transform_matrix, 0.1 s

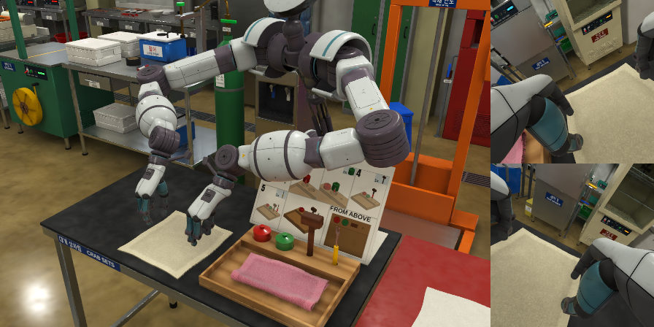R 728 39 882, -3 10 -99, 95 32 0, 26, tips 21 26 153, 22 90 155, 9 54 93. L 670 222 883, 3 -10 -99, -94 -33 0, 26, tips 21 -26 153, 22 -90 155, 8 -54 93. Base. Camera 1249 1217 1695, -54 -71 -45, -80 61 -1
right matrix: -0.316 0.948 -0.035 0.728 0.942 0.318 0.103 0.039 0.109 0.000 -0.994 0.882; gripper: 0.026; thumb: 0.021 0.026 0.153; index: 0.022 0.090 0.155; middle: 0.009 0.054 0.093
left matrix: 0.331 -0.943 0.033 0.670 -0.938 -0.333 -0.097 0.222 0.103 0.001 -0.995 0.883; gripper: 0.026; thumb: 0.021 -0.026 0.153; index: 0.022 -0.090 0.155; middle: 0.008 -0.054 0.093
base: 0.000 0.000 0.000

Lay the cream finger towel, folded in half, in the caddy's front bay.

right matrix: -0.316 0.948 -0.031 0.728 0.943 0.317 0.101 0.039 0.105 0.003 -0.994 0.877
left matrix: 0.330 -0.943 0.038 0.669 -0.938 -0.332 -0.101 0.223 0.108 -0.002 -0.994 0.878
